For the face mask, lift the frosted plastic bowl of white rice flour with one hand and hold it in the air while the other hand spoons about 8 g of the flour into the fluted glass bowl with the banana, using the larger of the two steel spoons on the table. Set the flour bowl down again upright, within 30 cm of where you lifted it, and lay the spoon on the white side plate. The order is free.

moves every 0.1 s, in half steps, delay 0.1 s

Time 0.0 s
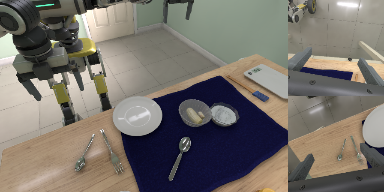C546 R437583331500600500595500532110e366541339 L539575447500600500595500532110e496527390

hold
L499500496500506500500
L499502488500516500500
L497502476500526500500
L497502468500532500500
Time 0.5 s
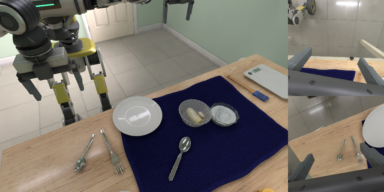C546 R437583331500600500595500532110e366541339 L539576445500600500597500525110e495527389

L497504459500536500500
L496506451500538500500
L495506447500538500500
L495504447500538500500
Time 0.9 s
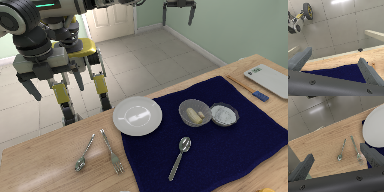C546 R437583331500600500595500532110e366541339 L538577434500600500600500493110e487528383

L496504449500538500500
L496506449500538500500
L495506447500538500500
L495504447500536500500
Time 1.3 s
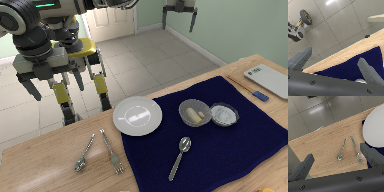C546 R437583331500600500595500532110e366541339 L537578424500600500595500468110e481528380

L495504447496536501500
L495506447492538502500
L495504447492538502500
L495504445492538500500
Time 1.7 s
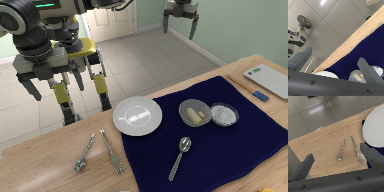C546 R437583331500600500595500532110e366541339 L536579413499600497582499442110e475528378

L495504445490536501500
L495506445490536501500
L495506445489538499500
L493504446489538499500
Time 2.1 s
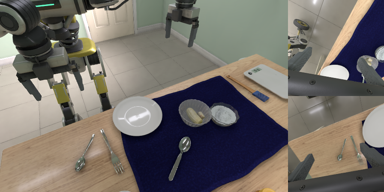C546 R437583331500600500595500532110e366541339 L534580399497599490559494420110e470527377

L495504447489536499500
L495504447489536499500
L495504447491538496500
L495504445491536496500
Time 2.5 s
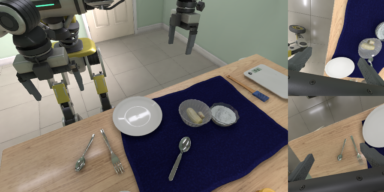C546 R437583331500600500595500532110e366541339 L533581387494599484534487407110e467526376

L495504445488536495500
L495504445488536495500
L495504447488536495500
L495506447488536495500
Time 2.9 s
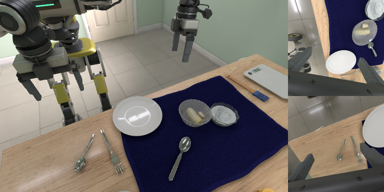C546 R437583331500600500595500532110e366541339 L532582377493597478510479403110e465526376

L495506447488536493500
L495504445488536493460
L493504446488536493460
L493504448489536491460
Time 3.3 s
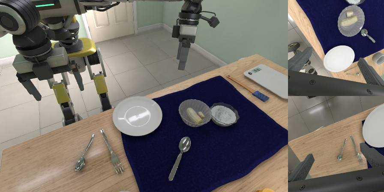C546 R437583331500600500595500532110e366541339 L531583365490595472482471406110e465526376

L495504445487536491500
L495504445487534491500
L495504447487534491500e502498501
L495504447486534489460
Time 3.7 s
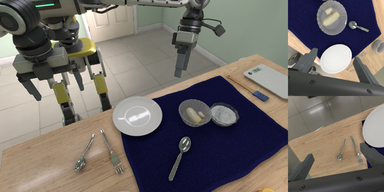C546 R437583331500600500595500532110e366541339 L529584352488593466452464420070e465527376

L495504447486534489461
L495506447486534489500
L495504445486534487500
L495504445486534487500
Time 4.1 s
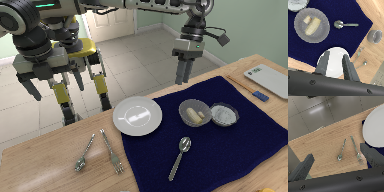C546 R437583331500600500595500532110e366541339 L529585341486591460433462437031e465528376

L495504445486534487500
L495504447485532485500
L495504447485532485500
L495502447485532485500
